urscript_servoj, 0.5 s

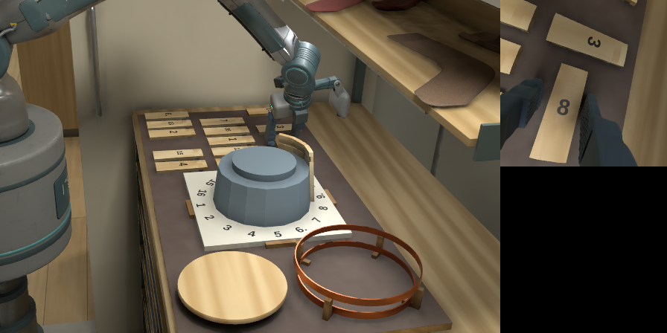R joints -5 57 79 -140 -42 -120, 704 171 42, 9 44 -89, 99 7 13, 49. Torso joints 247. Base. Camera 347 -1234 701, 16 87 -46, 99 -15 5
servoj([-0.0948, 0.9983, 1.3803, -2.4491, -0.7393, -2.0934])
rq_move(117)
set_torso([0.247])
set_base([0.000, 0.000, 0.0000])

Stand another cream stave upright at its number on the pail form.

servoj([-0.1164, 0.8964, 1.5719, -2.2596, -0.5216, -1.9892])
